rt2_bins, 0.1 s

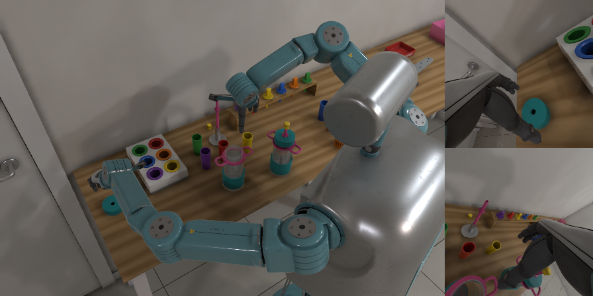R 476 -92 1102, -1 -1 -100, 35 -94 0, 92, tips 15 -6 124, 21 100 125, 4 100 125. L 691 335 934, 0 0 -100, -99 -13 0, 96, tips 15 9 124, 21 -103 125, 4 -103 126. Base. Camera -84 649 1917, 47 -52 -72, -75 -67 -1

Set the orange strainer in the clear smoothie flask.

0 129 122 125 128 128 113 12 128 128 128 128 128 128 128 128 128 128 128 128 128 128 128 0 128 128 128 128 128 128 128 128 128 128 128 128
